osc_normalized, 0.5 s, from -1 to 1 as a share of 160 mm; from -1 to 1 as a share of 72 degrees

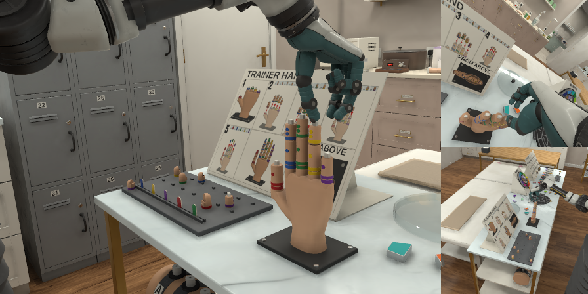R 536 -570 226, 0 0 -100, 97 -24 0, 22, tips 14 29 124, 24 66 125, 6 65 125, -10 40 66, -22 39 60. Base. Camera 44 -962 331, 58 78 -24, 79 -61 -5

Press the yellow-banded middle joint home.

[-0.016, -0.003, -0.027, 0.000, 0.000, 0.000, 0.50, 0.007, -0.019, 0.009, 0.000, 0.000, 0.000, 0.000, 0.000, 0.000, 0.000, 0.000, 0.000, 0.000, 0.000, 0.000, 0.000, 0.000, 0.000]
